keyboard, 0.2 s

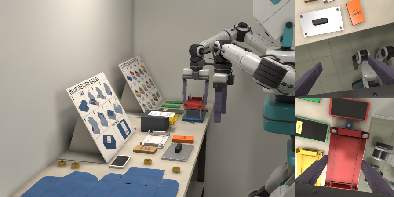R 247 478 2043, 0 100 0, 97 0 -23, 93. L 286 413 1547, 0 100 0, 31 0 95, 128. Base. Camera 561, 0 22 97, 100 -1 0

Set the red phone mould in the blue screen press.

R> f27 x7
